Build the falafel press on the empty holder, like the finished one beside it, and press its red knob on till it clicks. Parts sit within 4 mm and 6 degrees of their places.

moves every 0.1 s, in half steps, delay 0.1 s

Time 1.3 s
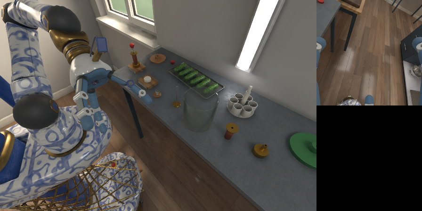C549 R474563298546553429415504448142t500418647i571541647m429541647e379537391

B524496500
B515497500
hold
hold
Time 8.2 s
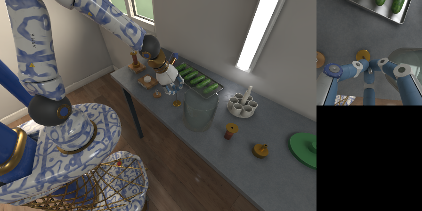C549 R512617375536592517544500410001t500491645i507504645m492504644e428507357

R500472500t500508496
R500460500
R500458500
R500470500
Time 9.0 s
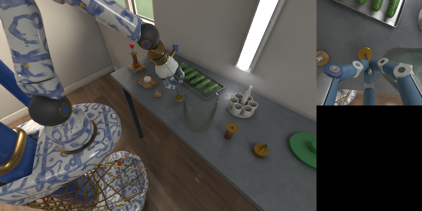C549 R512609375536592517544500410001t500491645i507504645m492504645e423505355

R483474532498490504500t500512493i485491490m515491490
R471460551498484504500t500514492i484490488m517490488
R461450564499480502500
R452446569501476498500e466484462
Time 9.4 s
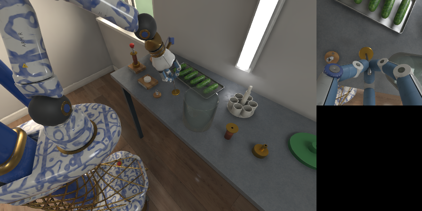C549 R507603382532593519551500414001t500491645i507504644m493504644e419505354

R447448571503476497500i484491489m516490489e470484451
R441458571503476499500e477488460
R437470574498474504500e483494482
R433486574492472510500
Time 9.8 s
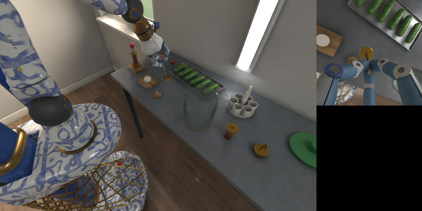C549 R496593397530592525565500424000t500491645i507504644m493504644e413502346

R430504571488472514500
R431520562485474515500
R437530554486478514500
R451530540491482511500
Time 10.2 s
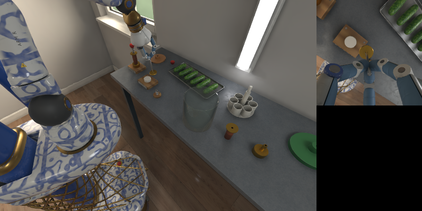C549 R481595411517596521578500438000t500491645i507504644m493504644e409504353

R465526527495488507500
R483514510
R492504503
hold
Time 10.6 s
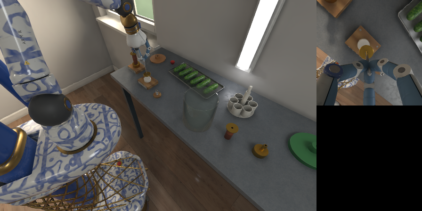C549 R475599416512598518582501443000t500491645i507504644m493504644e408506359

hold
R501512509501500503500
R499528517500498504500e511512526
R499536519498498506500e512516533
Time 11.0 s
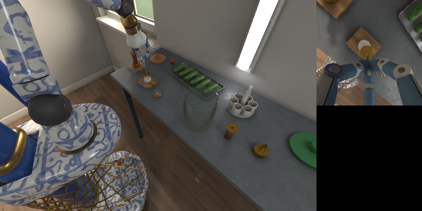C549 R475601417510598519582502443000t500491645i507504644m493504644e408506360

R498536514498500504500e509516530
R498530510
R498520504
R498510499
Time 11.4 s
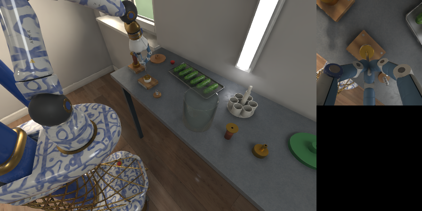C549 R474608420508598518582503444000t500491645i507504644m493504644e410510366

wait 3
Rt500507496i492495495m508494495
Rt500501500i499500500m501500500
Rt500499500i501500500m499500500
Rt500498500i501501500m499501500
Rt500498499i501501499m498501499
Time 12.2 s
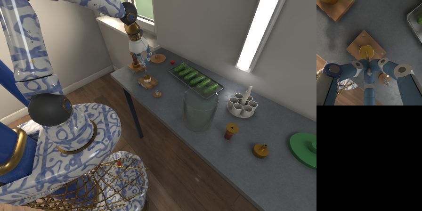C549 R474608420508598518582503444003t500490645i508504645m492505645e410510367

Rt500498500i502501500m497501500
Rt500497500i502502500m497502500
Rt500498500i502501500m498501500
Rm499501500
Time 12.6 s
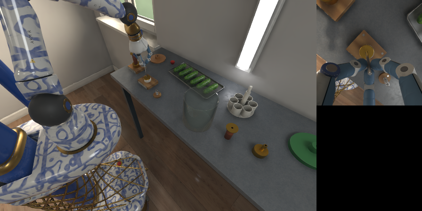C549 R474609420508598518582503444008t500487645i510506645m490506645e410510367

Rt500498501i503501501m498501501
R500488500t500494501i507504501m493504501
R500468500t500493502i507504502m493504502
R504444495t500495501
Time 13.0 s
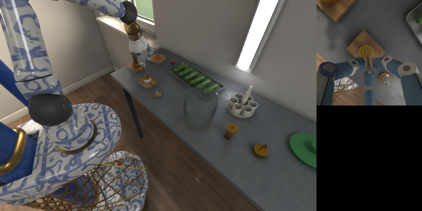C549 R474607420508598518582503444017t500483646i514508645m486508645e410510366

R512426487
R521432481t500499500e507484468
R525458476i501501500e514490477
R522482479e512496487
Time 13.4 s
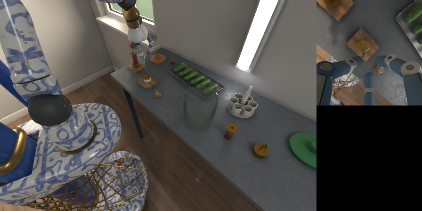C549 R477594417508598518583503444025t500479647i518510647m482510646e409507360

R512494487e506498496
hold
hold
hold
R502496501
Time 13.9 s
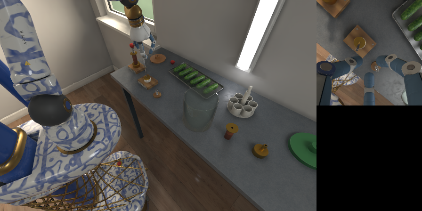C549 R479593415508598518583504444026t500479647i519511647m482510646e411506359

R507484499502502496500
R519462497506506492500
R532436491512512487500
R545410484517516485500
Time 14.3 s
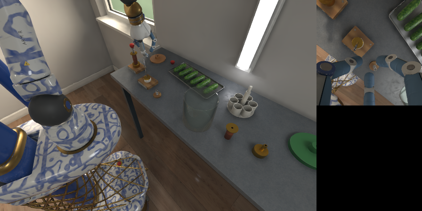C549 R481589415511597519582502442026t500479647i519511647m482510646e410505357

R559392472520520482500
R573380459525526482500e506480427
R587380441528534484500e516484420
R601392423531538487500e531488413
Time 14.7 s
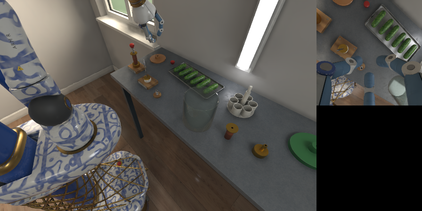C549 R493568410526592530573502431026t500479647i519511647m482510646e411501344

R614414406529542492500e550494410
R625446396527544498500e568502418
R633486392524546504500e581512429
R635526391518546509500e589520446
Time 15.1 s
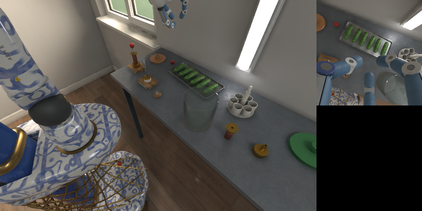C549 R516549392541583539551515415026t500479647i519511647m482510646e421500326

R631562398511546511500e594528465
R621590411504544512500e594532482
R604606421497540512500e588536497
R586610434491534511500e581536509
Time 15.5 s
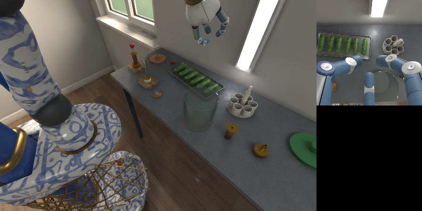C549 R543560371545583533520526406026t500479647i519511647m482510646e441505317

R568602446490528509500e567536517
R552588459489522506500e554530520
R536568470488516504500e539524520
R523544481491510501500e525516517
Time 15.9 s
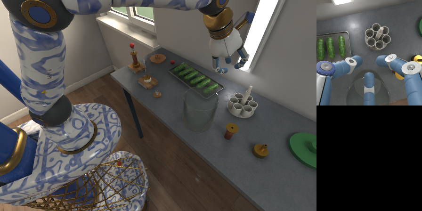C549 R558581359543588518498521402026t500479647i519511647m482510646e456513319

R511522489496506500500
R502506494498502499500
R500500500
hold
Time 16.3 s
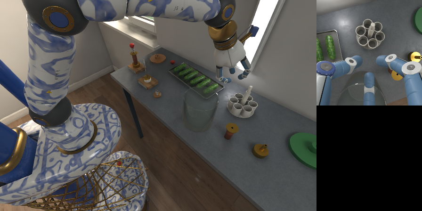C549 R561588356543589513493517402026t500479647i519511647m482510646e459515321

hold
R510500480500506500500t500499500m499501500
R523500460502512501500
R536506435502520501500
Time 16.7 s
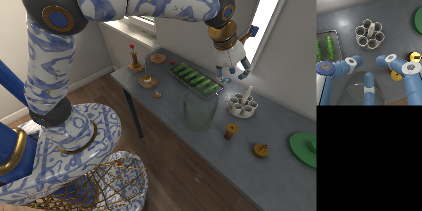C549 R562588355544589512492517402026t500479647i519511647m482511646e459515321

R542514420502524501500
R544524410503526499500
R540536408503528497500
R535548410503526497500
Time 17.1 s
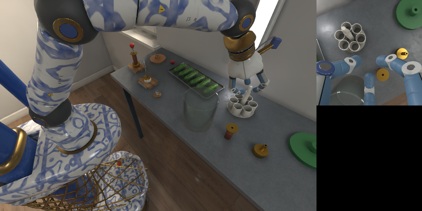C549 R570590339544589507477519404028t500478647i519511647m481511646e464519318

R530558417503524499500e528530475
R527570424502524501500e532534474
R522578431502522501500e534538481
R518582440502520501500e532540485
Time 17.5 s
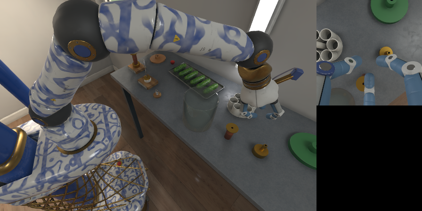C549 R577602322545589500460521411028t500478647i519511647m481511646e470526313

R513580447503518503500e529540486
R510564459502514501500
R505546472500510500500
R501522487
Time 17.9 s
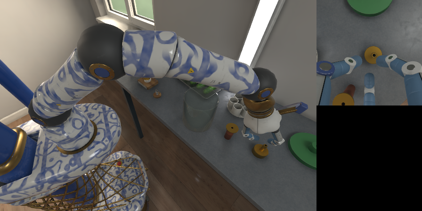C549 R580618310544590497449522417028t500478647i519511647m481511646e476534311

R502506496
R500500500
R500500500
R503502499
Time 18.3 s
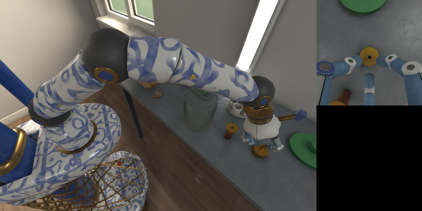C549 R580621309544590495447522418028t500478647i519511647m481511646e477535310

R512518498
R520534498
R520540499
R511536500
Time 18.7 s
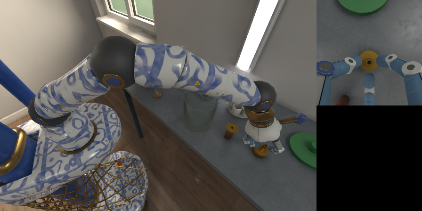C549 R583626308543590495447521418028t500478647i519511647m481511646e480539310

R503522499
hold
hold
hold
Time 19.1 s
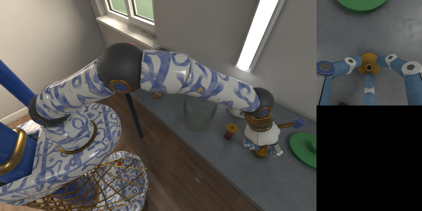C549 R584630308544590495447521418028t500478647i519511647m481511646e482542311

Rt500503500i498499500m502498500
Rt500509500i493496500m507496500
Rt500502499i498499499m502499499
Rt500506498i492495497m508496497
Rt500503500i497498500m503498500
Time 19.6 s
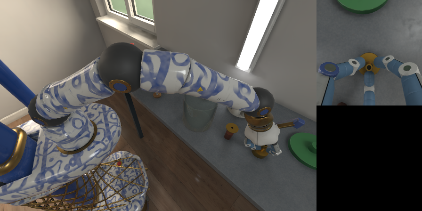C549 R584630308544590495447521418018t500483646i515509646m485509646e482542311

Rt500503501
R499500502502500501500t500498501i503502501m501499501
Rt500501499i498499499m501499499
R500500500t500506497i492495496m507496496
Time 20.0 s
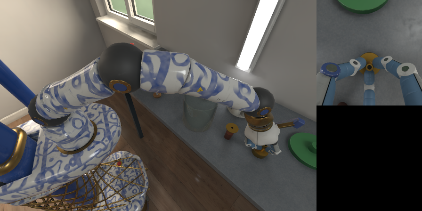C549 R584630308543590496447522418014t500485647i513508646m488507646e482542310

Rt500512494i485491492m513492492
Rt500513494i484491491m514492491
Rm513493492
R500496500m512493493
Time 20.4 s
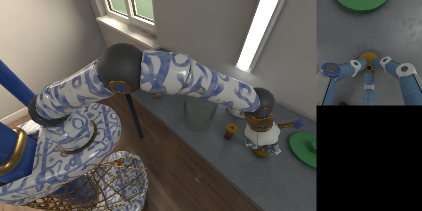C549 R584630308543590496447522418008t500487645i511506645m490505644e482542310

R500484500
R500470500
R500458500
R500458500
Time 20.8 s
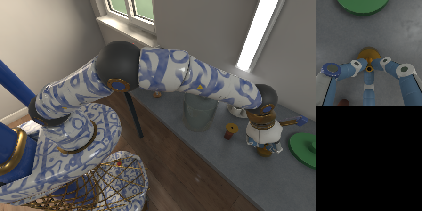C549 R584626308543590496447522418007t500488645i510507645m490505645e481541310

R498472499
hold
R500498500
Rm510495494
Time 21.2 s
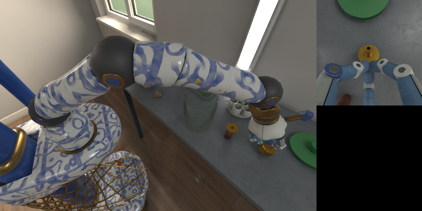C549 R584621308543590496447522418000t500492643i505503643m494503643e480538311

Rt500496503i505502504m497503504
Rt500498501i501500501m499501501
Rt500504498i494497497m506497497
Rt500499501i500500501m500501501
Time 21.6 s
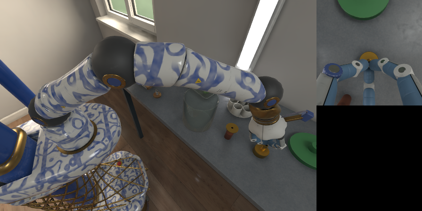C549 R584621308543590496447522418001t500491644i507504644m493504644e480539311

R496500500t500499501i501501501m500501501
R486500503t500494502i505503502m496503502
R481498503t500491501i509505501m491505501
Rt500489501i511506501m489506501
Rm491505501
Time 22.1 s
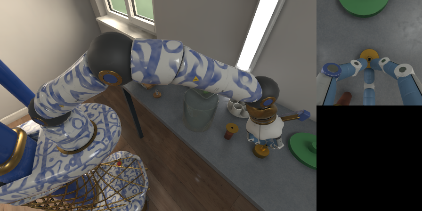C549 R582621309544590496447522418009t500486646i510506646m490506646e478536311

R500502500
hold
R502504501i501501500
R509514499
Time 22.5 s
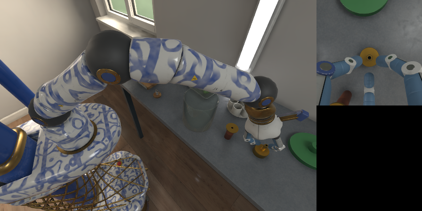C549 R582621309543590496447522418027t500478647i519510647m481511647e478536311

R516526498
R516536498
R512540498
R504534500
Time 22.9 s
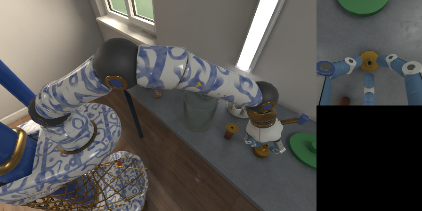C549 R584626309543590496447522418028t500478647i519511646m481511647e481540311

R502520501
R500510500
R500502500
hold
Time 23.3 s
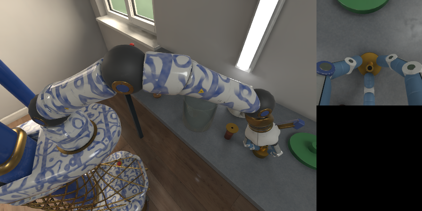C549 R585631308543590496447522418028t500478647i519511647m481511647e483543311

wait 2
Rt500502500i499499500m502499500
Rt500507500i494496500m507496500
Rt500506500i491495500m505498500
Rt500505500i496498500m505497500
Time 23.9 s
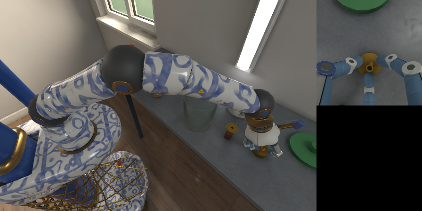C549 R585631308543590496447522418024t500480647i518510647m483510647e483543311

Rt500505500i495497500m505497500
Rt500503499i497498498m504497498
Rt500507497i490495495m510494495
Rt500511494i485492491m514492491
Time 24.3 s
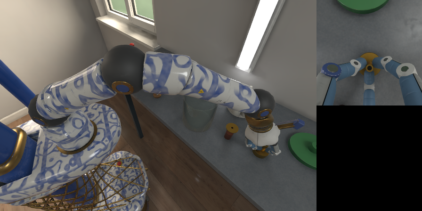C549 R585631308543590496447522418012t500486647i512507647m488507647e483543311

R500498500t500512493i484491490m515492490
R500486500m514492492e494494493
R500472500t500511494m513493492e492490492
R498460499
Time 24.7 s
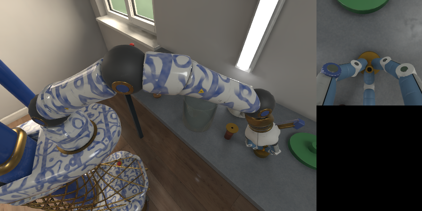C549 R585630309543590496447522418007t500488645i511506646m490505645e482543310

R500458500i486491491
R500468500
hold
hold
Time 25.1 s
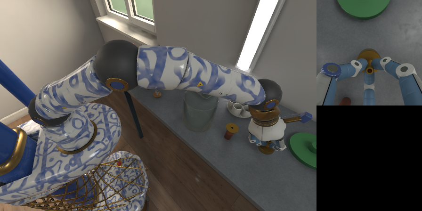C549 R585623309543590496447522418007t500488645i511506646m490506645e481540310

hold
R494482515500496500500t500512494i483489489m515491491
R489460532500494500500t500515492i481487486m518490488
R485436552498492499500i480487486m519489488
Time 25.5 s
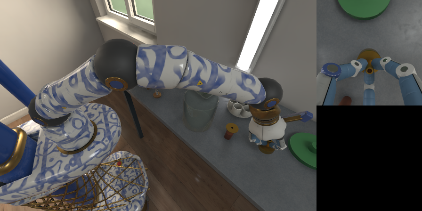C549 R584622309543590496448522418007t500488645i511506646m490506645e480539310

R479426567499490497500t500516491
R473422577500488496500
R468426582500486496500
R464434587499484497500
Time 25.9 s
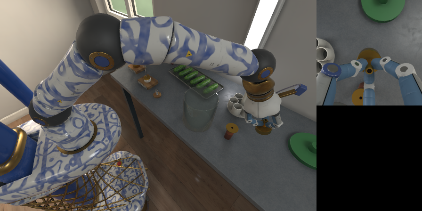C549 R580608322545589499454522414007t500488645i511506645m491505645e474529316

R461442590500484500500e465462522
R454448591501484503500e466466519
R451456592499482502500e466470520
R446464595499482502500
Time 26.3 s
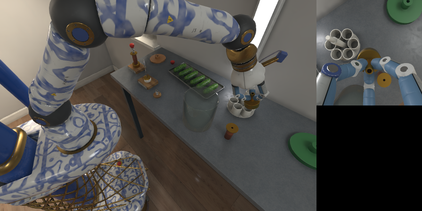C549 R572595341546589504464522409007t500488645i511506645m491505645e466520321

R442472593499482502500
R438480593501480503500
R432488591501480503500
R429492588499480502500
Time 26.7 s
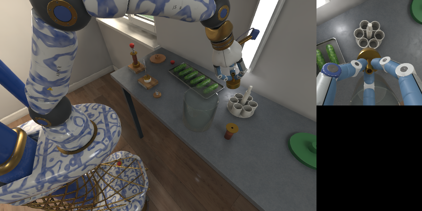C549 R560589361545589509476522405007t500488645i511506645m491505645e458514326

R426496586499480502500
R421498582498480504500
R419498577498480504500e466480510
R416498573499478502500
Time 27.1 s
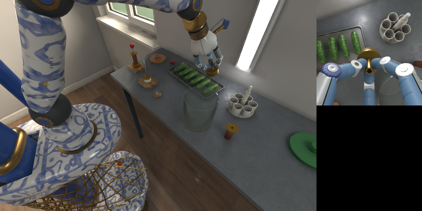C549 R544589378542590515490521403007t500488645i511506645m491505645e450510331

R413500570499478502500
R407500568501478503500
R404498564499478502500
R401498557498478504500
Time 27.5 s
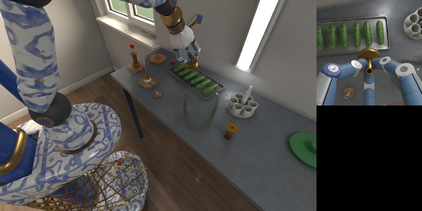C549 R526589393539590520505520402007t500488645i511506645m491505645e442505333

R400498554498478504500
R399500547498476506500
R396500542494476508500
R394498536488476513500
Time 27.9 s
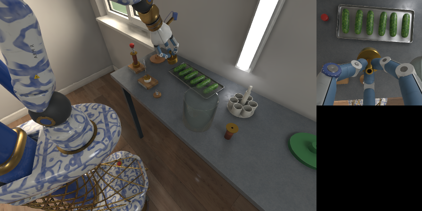C549 R505589405533591525520519404007t500488645i511506645m491505645e432502334

R396498533482476518500
R396498526479476519500i480486486m518490488
R400498522480478518500
R417498513487482512500
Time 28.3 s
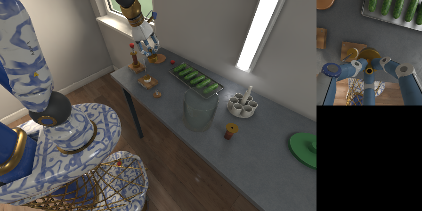C549 R483589411520596519535511407007t500488645i511506645m491505645e427501336

R441498506493486506500
R471500501
hold
hold
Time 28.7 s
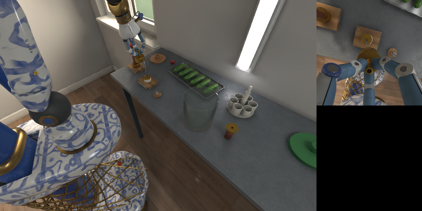C549 R470589413514598514544507410007t500488645i511505646m491505645e424501336

R500498500
hold
hold
R511502515501500503500
